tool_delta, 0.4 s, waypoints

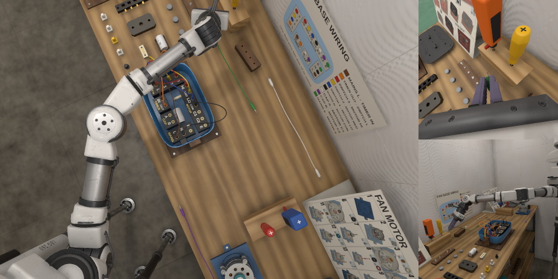R 12 951 514, 7 74 67, 99 0 -10, 8. Base. Camera 1943, 0 100 9, 100 0 0

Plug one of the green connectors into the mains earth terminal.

R473490414495464508492 B500500500
